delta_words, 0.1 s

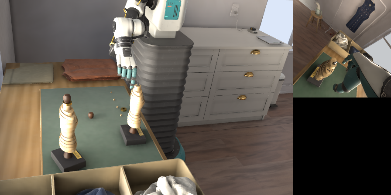R -13 537 1121, 1 100 1, 31 1 -95, 50, tips 15 2 124, 15 90 125, 7 44 74, -10 40 66, -21 39 59. Base. Camera 822, 5 47 88, 99 -11 0

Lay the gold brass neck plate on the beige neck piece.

R left 44 down 15 away 39 ccw 1 close 16t500512486i501488483m500500500r500500500l500501499 B500500500
